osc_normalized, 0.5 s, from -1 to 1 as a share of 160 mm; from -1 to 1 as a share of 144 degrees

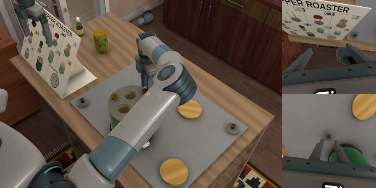R 687 -106 115, -1 -1 -100, -51 -86 1, 39. L 543 360 297, 0 0 -100, 0 -100 0, 128. Base. Camera -57 -558 1056, 56 36 -75, 54 -84 -1

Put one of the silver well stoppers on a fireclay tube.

[0.008, -0.003, -0.161, 0.000, 0.000, 0.000, 0.39, 0.000, 0.000, 0.000, 0.000, 0.000, 0.000, -1.00, 0.000, 0.000, 0.000]
